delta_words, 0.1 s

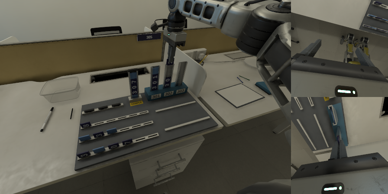R 118 237 531, 0 100 0, -31 0 95, 3. L -379 157 46, 0 100 0, 95 0 31, 110. Base. Head -18 42. Camera 460, 0 67 74, 100 0 0

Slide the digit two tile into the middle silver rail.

R down 6 close 3 L right 0 B500500500
